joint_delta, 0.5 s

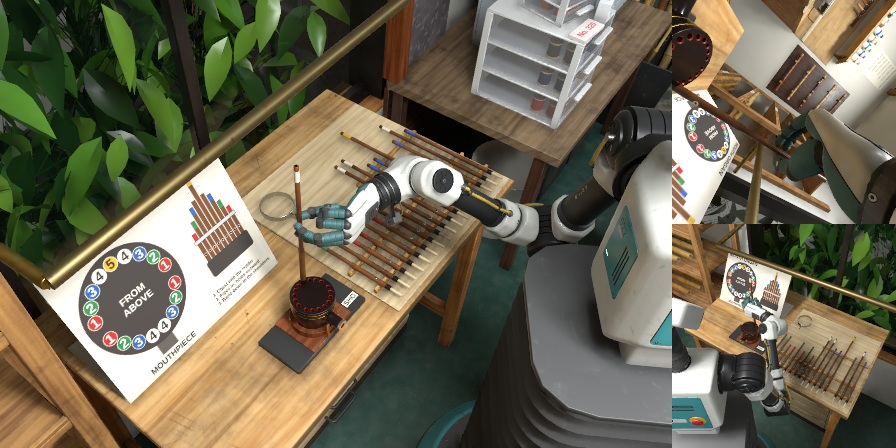R joints 6 14 125 63 -48 -124, 544 -144 284, 100 9 -1, -9 100 0, 14, tips 15 32 124, 24 61 125, 7 61 126, -10 40 66, -21 40 59. Torso joints 360. Base. Camera 409 572 1136, 7 -64 -76, -99 -11 0

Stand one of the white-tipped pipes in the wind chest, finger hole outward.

R500498499500499498490t500504500i500495500m500493500r500500500l499500499 B500500500
